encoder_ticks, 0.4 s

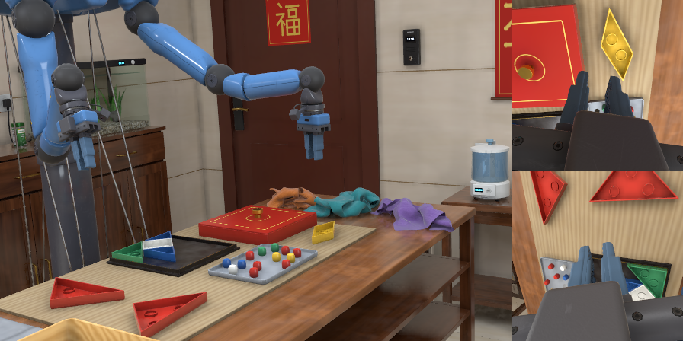R joints 25 2 133 0 -111 57, 431 -383 1137, 35 -17 -92, -93 -16 -33, 13. L joints 4 49 46 0 -96 69, 695 256 1066, -1 0 -100, 96 -29 -1, 22. Torso joints 845. Base. Camera 1698 -1468 1386, -57 80 -18, 82 57 -6
2338,2067,3557,2047,784,2697,13,2089,2605,2573,2045,961,2835,22,845,0,0,2048

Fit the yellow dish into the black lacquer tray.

2440,2085,3547,2044,833,2687,13,2087,2625,2536,2046,985,2821,22,845,0,0,2048
